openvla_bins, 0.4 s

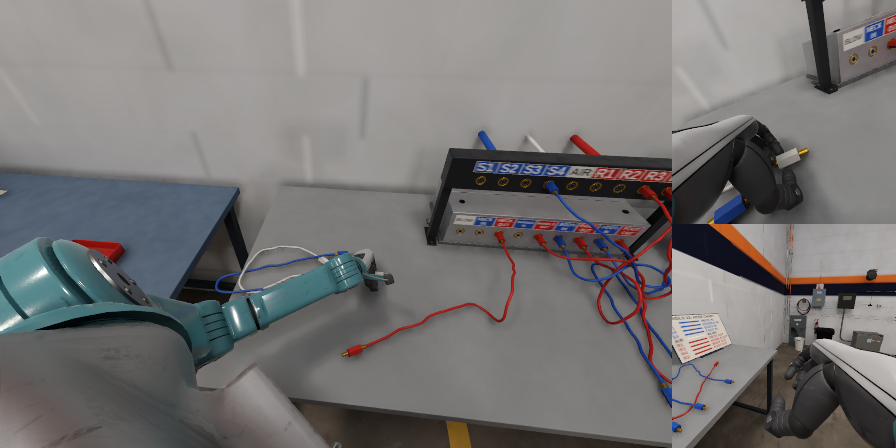R 588 380 152, 29 9 95, 95 -8 -29, 17, tips 17 24 106, 17 69 108, 6 43 74. L 108 148 777, 39 64 66, -4 72 -69, 13, tips 17 -27 106, 17 -67 107, 6 -44 75. Base. Head 42 42. Camera 1449, 0 -74 -67

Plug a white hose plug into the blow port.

128 128 128 128 128 128 45 128 128 128 128 128 128 128 128 128 128 128 128 128 128 128 14 129 126 128 128 132 128 128 128 128 128 128 128 128 128
